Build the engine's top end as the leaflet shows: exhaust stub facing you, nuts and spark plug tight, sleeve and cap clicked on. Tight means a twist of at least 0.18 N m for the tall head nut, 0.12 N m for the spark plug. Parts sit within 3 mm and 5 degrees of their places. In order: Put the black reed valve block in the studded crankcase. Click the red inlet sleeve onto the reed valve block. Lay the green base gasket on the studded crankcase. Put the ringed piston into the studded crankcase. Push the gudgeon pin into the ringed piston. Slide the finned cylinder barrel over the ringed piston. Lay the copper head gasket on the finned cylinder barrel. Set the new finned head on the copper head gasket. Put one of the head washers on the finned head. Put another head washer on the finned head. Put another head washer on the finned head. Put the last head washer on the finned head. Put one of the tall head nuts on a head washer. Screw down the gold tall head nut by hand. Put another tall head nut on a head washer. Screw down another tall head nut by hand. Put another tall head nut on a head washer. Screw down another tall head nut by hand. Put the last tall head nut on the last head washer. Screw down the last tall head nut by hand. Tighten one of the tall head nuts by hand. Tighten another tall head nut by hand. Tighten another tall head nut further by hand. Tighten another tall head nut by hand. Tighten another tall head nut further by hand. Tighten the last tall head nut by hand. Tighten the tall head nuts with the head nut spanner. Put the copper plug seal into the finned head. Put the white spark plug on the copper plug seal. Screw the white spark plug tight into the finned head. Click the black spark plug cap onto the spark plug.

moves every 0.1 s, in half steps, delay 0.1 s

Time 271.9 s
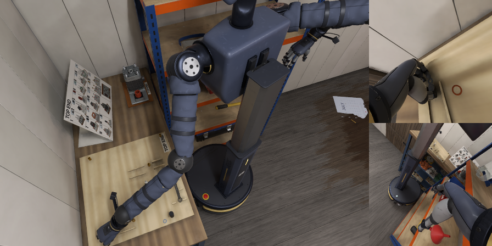C556 R646723494500600500412500452096t515488623i521606624m504606625r487607622l472604602e668623451 L411782294498600499588502547007t517470606i518439608m506457574r490460566l479461560e492697342

Li500502500
Lt500499499i500502499r500500499
L500504500t501497498i501504498m500500497r500500497l500500498
Lt501497498
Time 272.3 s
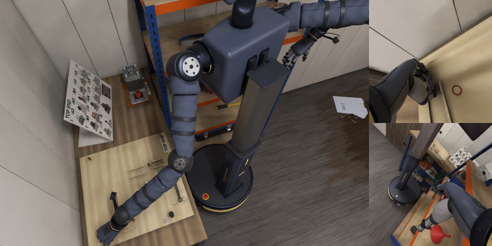C556 R646723494500600500412500452096t515488623i521606624m504606625r487607622l472604602e668623451 L411782294498600499588502547005t517469606i518440608m506457574r490460566l479461559e492697342

Lt501496498i501506498m500500497r500500497l501500497
Lt500496498m500500497r500500497
Lm500500497l501499497
Lm500500497r500500497
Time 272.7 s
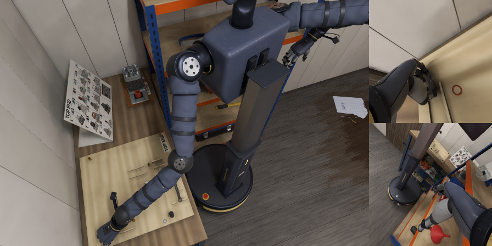C556 R646723494500600500412500452096t515488623i521606624m504606625r487607622l472604602e668623451 L411782293498600499588502547005t518468607i518440608m507457569r491460562l480461556e493697342

L500500500
L500498500m500500497r499500497l500500498
L500492498
L500486498
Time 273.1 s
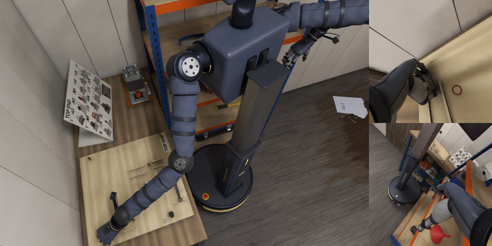C556 R645723494500600500412500452096t515488623i521606624m504606625r487607622l472604602e668623451 L411782294498600499588502547005t518468607i518440608m507457566r490460559l479460553e493696342

L499468504500502500500m500499498r500499498l500499499
L498444509502504500500
L495428524500510500500
L488422546500518500500m500499499r500498499l500499499
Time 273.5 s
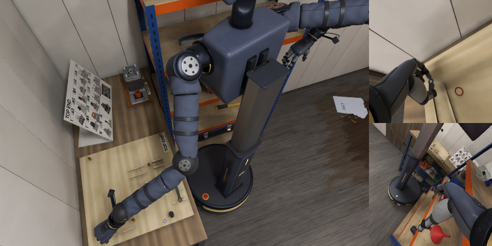C556 R645723494500600500412500452096t515488623i521606624m504606625r487607622l472604602e668623451 L411773295498600499589502545005t518468607i518440608m507456563r490459557l479459552e497694339

L484430567502526500500
L480444584502532500500
L481460597502534500500e516506507
L480470601500536500500e509516512
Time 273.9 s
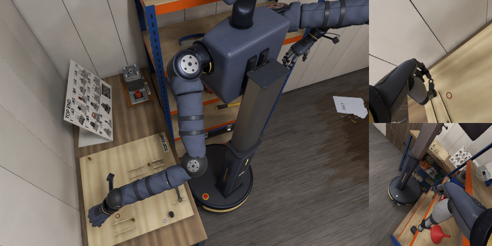C556 R645723494500600500412500452096t515488623i521606624m504606625r487607622l472604602e668623451 L407759310498600499596502526006t518468607i518440609m507455563r490458556l478458551e505689335

L480476603500536500500
L485480604502536500500
L487484605502536500500
L489486605502536500500
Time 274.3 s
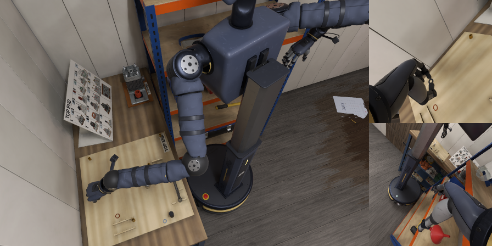C556 R645723494500600500412500452096t515488623i521606624m504606625r487607622l472604602e668623451 L403754333498600499600502500006t518468607i518440609m507455563r490458556l478458551e506690337

L489484605502534500500t500497498i501505497
L491484605502534500500i501506497
L495484606500534500500i501505497
L497484605500532500500m500501501r500500501l500500501
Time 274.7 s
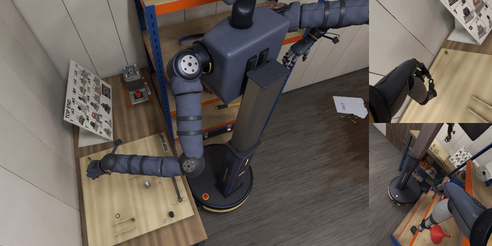C556 R645723494500600500412500452096t515488623i521606624m504606625r487607622l472604602e668623451 L401750356498600500596502474006t518468607i518440608m507455563r490458556l478458551e502690336

L499482605502530500500m500501502
L501482604502530500500t499498498
L503482604500530500500l501501501
L505480603500528500500t499497498
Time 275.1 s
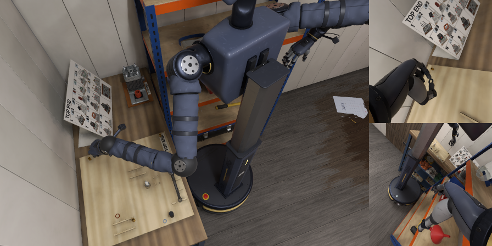C556 R645723494500600500412500452096t515488623i521606624m504606625r487607622l472604602e668623451 L401747379498600500588502452005t518468607i518440608m507456564r490458557l478458552e496690336

L507480603502526498500t499499498i500504498m500500501r500500501
L509480605502524498500i501504498m500500502r500501502l500500501
L511478604500520500500m500500502l500500502
L513478602500518500500m500500502r500501502
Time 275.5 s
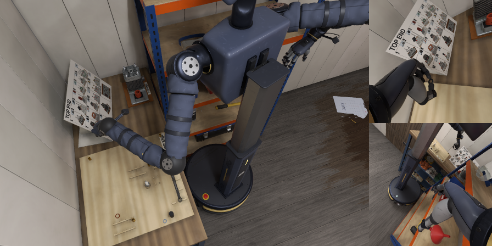C556 R645723494500600500412500452096t515488623i521606624m504606625r487607622l472604602e668623451 L402742401499600500577501436006t517469606i518440608m507456566r490458559l478459553e486692338

L513478602502516500500
L515478603502514500500
L515478603500510500500
L517478603500506500500
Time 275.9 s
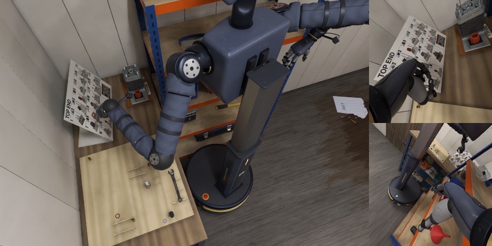C556 R645723494500600500412500452096t515488623i521606624m504606625r487607622l472604602e668623451 L405738424499600501569501428006t517469606i518440608m507456567r490459560l478459555e475695345

L517478603
L517480603
L515484603502496500500
L514486606502492500500e468540593
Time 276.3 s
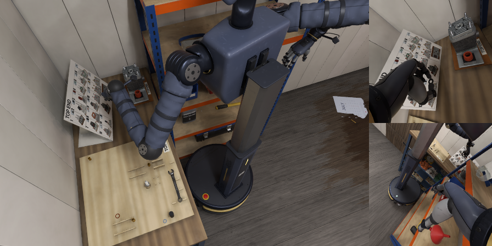C556 R645723494500600500412500452096t515488623i521606624m504606625r487607622l472604602e668623451 L408733446499600501568501427006t517469606i518440608m507456567r490459560l478459555e463701357

L514490606500486500500e477542606
L512494606500482500500e484536612
L509498605500478500500
L505504603500474500500
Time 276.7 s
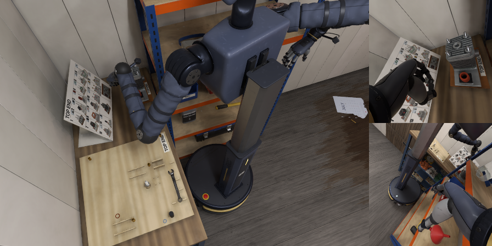C556 R645723494500600500412500452096t515488623i521606624m504606625r487607622l472604602e668623451 L410732470500600501576501435006t517469606i518440608m507456567r490459560l478459555e457709379

L504510598500472502500
L499514588500472502500
L498516572500476500500
L498518554502480500500t500498499
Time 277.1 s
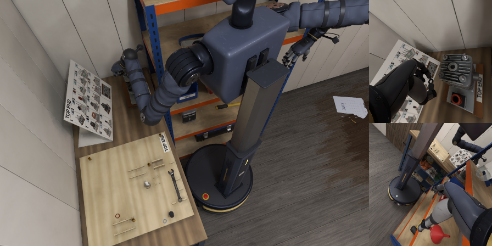C556 R645723494500600500412500452096t515488623i521606624m504606625r487607622l472604602e668623451 L410734490499600500588501452006t517469606i518440608m507456567r490459560l478459555e458713404

L497516533502486502500t501497499i501505497m500500499r499499499l500500499
L499508513500494502500t500499499i500504498
hold
Lm500500501r500500501l501501501
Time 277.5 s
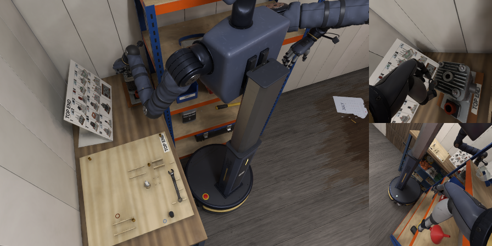C556 R645723494500600500412500452096t515488623i521606624m504606625r487607622l472604602e668623451 L410736496499600500592501460005t518469607i518441608m507456567r490458559l478459554e460713414

hold
hold
hold
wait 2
L498504500
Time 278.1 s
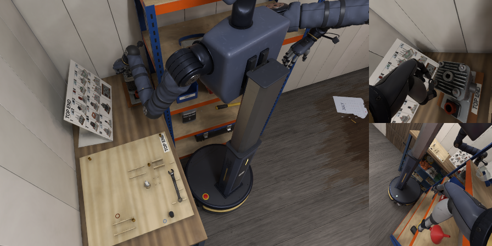C556 R645723494500600500412500452096t515488623i521606624m504606625r487607622l472604602e668623451 L410736496499600501592501460006t517469607i518441608m507456568r490458560l479460555e460713414

L498510498
L498512500
L500512500
L500512500
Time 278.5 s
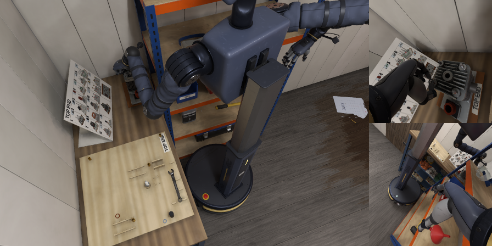C556 R645723494500600500412500452096t515488623i521606624m504606625r487607622l472604602e668623451 L409738496499600501592501460006t517469607i518441608m507456568r490458560l479460555e460713413

L500512500
L500510500
L500510500
hold
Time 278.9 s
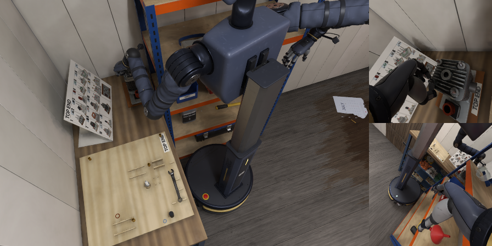C556 R645723494500600500412500452096t515488623i521606624m504606625r487607622l472604602e668623451 L410741496499600501592501460006t517469607i518441608m507456568r490458560l479460555e461714413

hold
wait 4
Lt500499499i500502499
Lt500500501i500501500
Lt500502500i500498500
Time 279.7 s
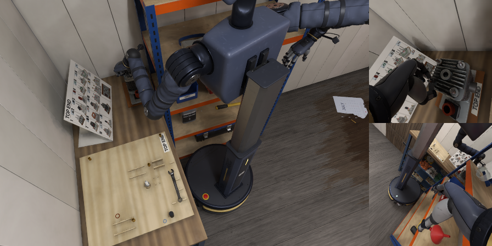C556 R645723494500600500412500452096t515488623i521606624m504606625r487607622l472604602e668623451 L410741496499600501592501460006t517469607i518440608m507456568r490458560l479460555e461714413

Lt500503500i500497500
Lt500507501i499492500m500500501r500500501l500500501
Lt500504500i499492500m500501504r500500502l500500502
Lm500501505l500501503
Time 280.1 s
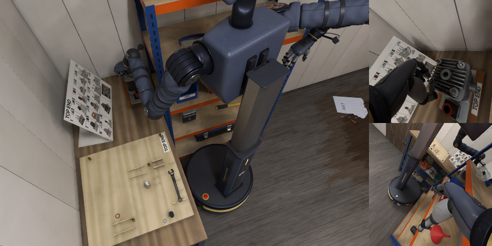C556 R645723494500600500412500452096t515488623i521606624m504606625r487607622l472604602e668623451 L410741496499600501592501460014t517474607i518435608m507456568r490459561l479460555e461714413

Li500498500m500500504r500500502
L500484498m500500503r500500502l500500502
L500452498r500500502
L500440482500506500500r500500502l501500501
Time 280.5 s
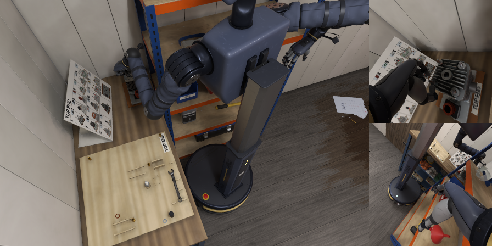C556 R645723494500600500412500452096t515488623i521606624m504606625r487607622l472604602e668623451 L409739496499600501592501460016t517475607i517431608m507457574r490459564l478461558e461714413

L505452452500520500500
L509470422500532498500r500501501
L511480403500536498500
L514488396500534500500r500501501
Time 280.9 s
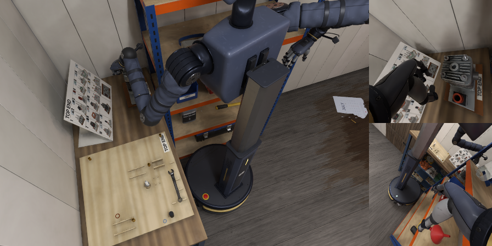C556 R645723494500600500412500452096t515488623i521606624m504606625r487607622l472604602e668623451 L411729484499600501584501445016t517475607i517431608m507457574r490459565l479461559e458713403

L517494396500532500500
L520498397500530498500
L522500397500528498500
L522504397500526500500
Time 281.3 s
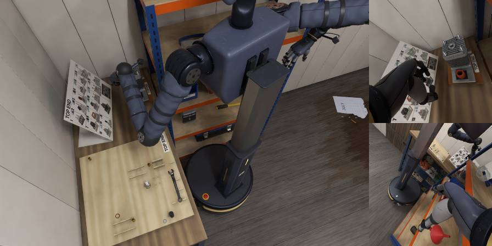C556 R645723494500600500412500452096t515488623i521606624m504606625r487607622l472604602e668623451 L415728461499600501568501427016t517475607i517431608m507457574r490460566l479461559e459709376

L524506398500524500500
L526510398500522498500
L526514398500520498500
L527516400500518500500
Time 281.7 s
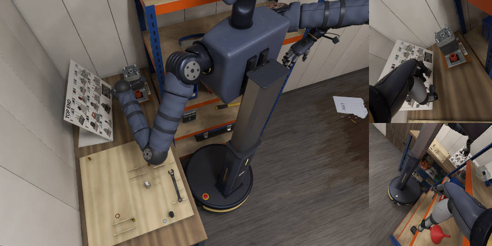C556 R645723494500600500412500452096t515488623i521606624m504606625r487607622l472604602e668623451 L421729439499600502554502416016t517475607i517431608m507457574r490460566l479461559e469699351

L529518401498516500500
L529520401498516500500e581452441
L529522401500514498500e597478466
L531524401500512498500e611506493
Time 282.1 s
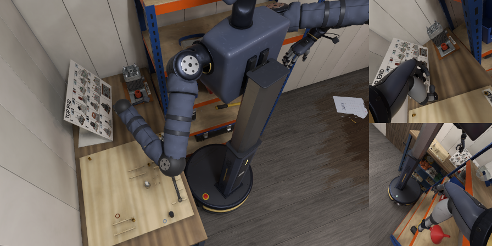C556 R645723494500600500412500452096t515488623i521606624m504606625r487607622l472604602e668623451 L427733417499600502543502410016t517475607i517431608m507457574r490460566l479461559e486688335

L533526402498510500500e614520513
L534526404498508500500e605526528
L534528404500506498500e592524535
L534530406500506498500e575504522
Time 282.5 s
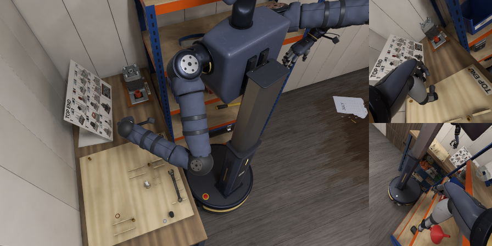C556 R645723494500600500412500452096t515488623i521606624m504606625r487607622l472604602e668623451 L435738396499600502538502407016t517475607i517431608m507457574r490460566l479461559e510690337

L534532406e558482503
L534532404e551474497
L536530404
L536530406498496500500
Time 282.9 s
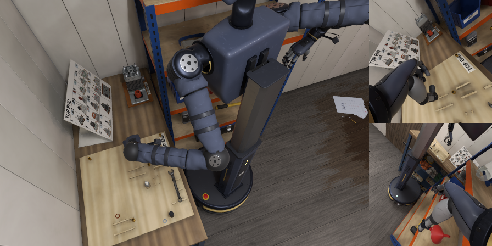C556 R645723494500600500412500452096t515488623i521606624m504606625r487607622l472604602e668623451 L443745375500600502536502407016t517475607i517431608m507457574r490460566l479461559e524689340

L537532408498494500500
L537532408500492500500
L537532408500490500500
L536532406500488498500
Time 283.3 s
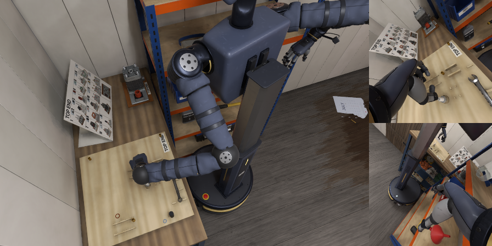C556 R645723494500600500412500452096t515488623i521606624m504606625r487607622l472604602e668623451 L451752355499600502541502409016t517475607i517431608m507457574r490460566l479461559e532685341

L536530406500486498500e513518520
L537530408500484500500e507524521
L537530410498482500500
L536530406498480498500
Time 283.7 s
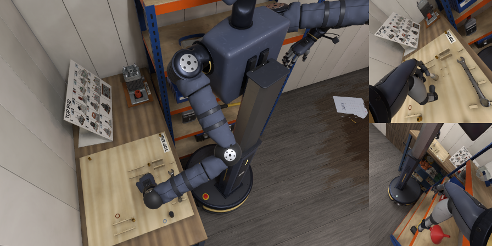C556 R645723494500600500412500452096t515488623i521606624m504606625r487607622l472604602e668624451 L458758337499600503549503413016t517475607i517431608m507457574r490460566l479461559e535687344

L536528406498478498500
L531526411500478500500
L527524420500478500500
L522522434498480500500
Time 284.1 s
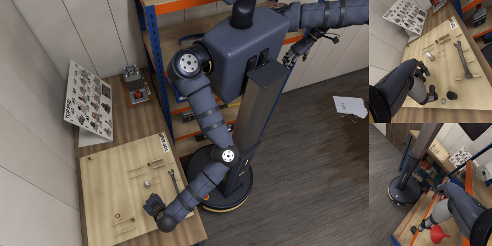C556 R645723494500600500412500452096t515488623i521606624m504606625r487607622l472604602e668623451 L467764315499600502564503423016t517475607i517431608m507457574r490460566l479461559e532687343

L517522449498484498500
L509518467498490500500
L503510487498496500500
hold
